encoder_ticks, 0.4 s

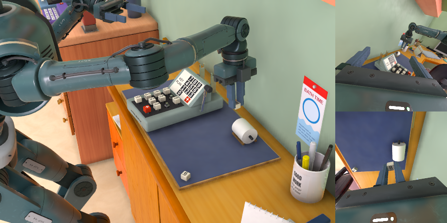R joints 101 30 -105 62 -83 89 -73, 597 -258 903, 2 -11 -99, 97 23 0, 18. L joints 7 44 9 138 -101 48 -6, 426 172 1039, 68 -73 -7, -73 -68 7, 110. Torso joints 296. Base. Camera 127 -1144 1524, 25 80 -55, 95 -32 -4
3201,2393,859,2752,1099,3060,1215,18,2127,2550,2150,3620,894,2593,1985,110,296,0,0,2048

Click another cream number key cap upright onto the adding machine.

3229,2365,868,2814,1127,3103,1506,10,2127,2550,2150,3621,894,2593,1985,110,296,0,0,2048
